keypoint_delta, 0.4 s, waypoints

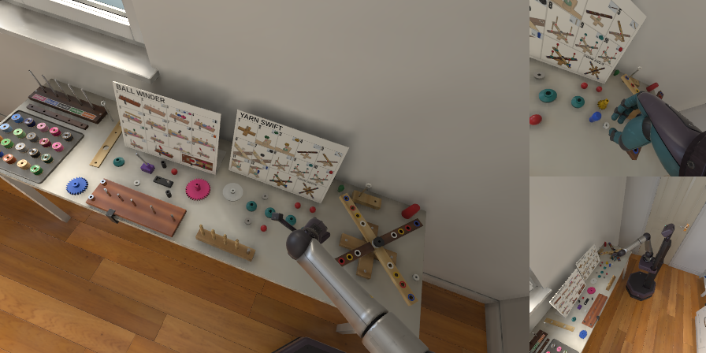R 229 896 302, 1 100 -1, 68 0 73, 15, tips 16 34 123, 23 63 125, 6 64 124, -10 41 64, -21 40 58. Base. Camera 1058, 9 86 50, 100 -10 0

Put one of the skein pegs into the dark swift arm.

R334498495510499484487499517t499493502i501504501m500502501r500500503l500500502 B500500500
